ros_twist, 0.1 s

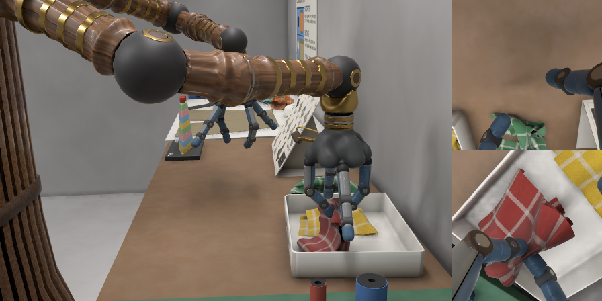R 758 -196 112, -1 0 -100, 100 1 -1, 1, tips 0 -12 175, 116 0 177, 0 8 172, -129 0 171. L 540 247 164, 1 0 -100, -65 76 -1, 70, tips 0 45 179, 146 0 158, 0 -45 179, -146 0 157. Base. Camera 589 -1220 522, -5 97 -26, 100 5 -4

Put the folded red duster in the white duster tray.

right_twist: {linear: {x: 0.050, y: 0.003, z: -0.037}, angular: {x: 0.00, y: 0.00, z: 0.00}}
right_gripper: {position: 0.000}
right_thumb: {thumb_x: 0.000, thumb_y: 0.000, thumb_z: 0.000}
right_index: {index_x: 0.000, index_y: 0.000, index_z: 0.000}
right_middle: {middle_x: 0.000, middle_y: 0.000, middle_z: 0.000}
right_ring: {ring_x: 0.000, ring_y: 0.000, ring_z: 0.000}
left_twist: {linear: {x: 0.000, y: 0.000, z: 0.000}, angular: {x: 0.00, y: 0.00, z: 0.00}}
left_gripper: {position: 0.070}
left_thumb: {thumb_x: 0.000, thumb_y: 0.000, thumb_z: 0.000}
left_index: {index_x: 0.000, index_y: 0.000, index_z: 0.000}
left_middle: {middle_x: 0.000, middle_y: 0.000, middle_z: 0.000}
left_ring: {ring_x: 0.000, ring_y: 0.000, ring_z: 0.000}
cmd_vel: {linear: {x: 0.000, y: 0.000}, angular: {z: 0.00}}
